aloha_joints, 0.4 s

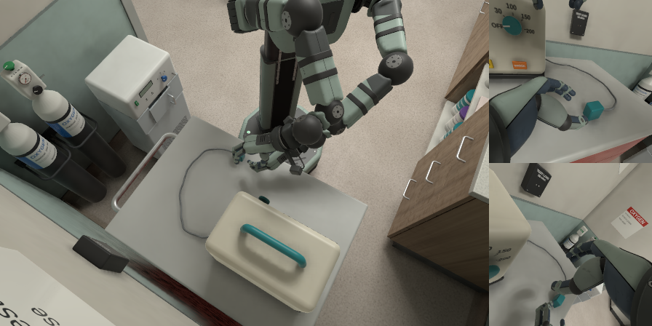R joints 131 -15 2 81 72 -51 69, 507 -317 1131, 4 -28 -96, -39 -89 24, 52, tips 13 7 105, 20 71 105, 5 72 105, -8 34 56. L joints 86 -7 60 70 -5 -9 -18, 426 -278 983, -54 -66 -52, -78 63 1, 43, tips 13 -11 104, 20 -67 105, 5 -67 105, -9 -34 55. Torso joints 805. Camera 850 -389 1910, -40 7 -91, 24 97 -3
[1.494, -0.119, 1.052, 1.230, -0.085, -0.160, -0.321, 0.54, 0.013, -0.011, 0.104, 0.020, -0.067, 0.105, 0.005, -0.067, 0.105, -0.009, -0.034, 0.055, 2.294, -0.260, 0.035, 1.416, 1.251, -0.890, 1.200, 0.64, 0.013, 0.007, 0.105, 0.020, 0.071, 0.105, 0.005, 0.072, 0.105, -0.008, 0.034, 0.056, 0.805]

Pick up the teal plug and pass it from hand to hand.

[1.395, -0.241, 1.030, 1.088, -0.105, -0.173, -0.340, 0.54, 0.013, -0.011, 0.104, 0.020, -0.067, 0.105, 0.005, -0.067, 0.105, -0.009, -0.034, 0.055, 2.294, -0.261, 0.035, 1.415, 1.252, -0.891, 1.200, 0.64, 0.013, 0.007, 0.105, 0.020, 0.071, 0.105, 0.005, 0.072, 0.105, -0.009, 0.034, 0.056, 0.805]
